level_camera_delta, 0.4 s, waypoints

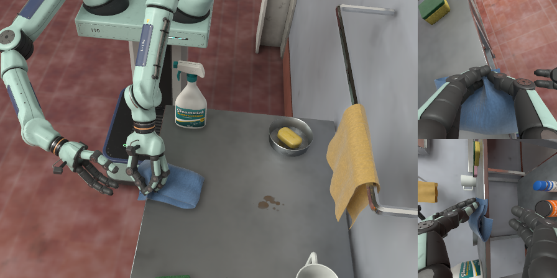R -244 1139 785, 87 21 -45, -18 98 10, 100, tips 0 -62 176, 15 60 178, -15 60 178. L -127 1111 739, 3 87 -50, -92 22 31, 0, tips 0 11 177, 15 -2 178, -15 -19 178. Camera 2033, 4 77 64, 100 -5 0

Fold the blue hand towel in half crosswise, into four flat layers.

R500500500500500500499i500500500m500500500 L503498499500500500543t500524500i500469500m500487500
